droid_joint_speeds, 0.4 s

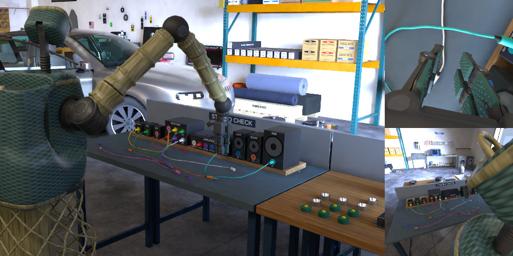R joints 140 22 -12 100 -13 -37 87, 709 -497 89, 0 0 -100, 99 -17 -1, 30. Torso joints 669. Camera -1292 -1556 711, 83 51 -22, 53 -85 1

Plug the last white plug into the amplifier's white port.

[-0.12, 0.09, -0.14, -0.06, 0.16, 0.10, 0.31, 0.74, 0.001]
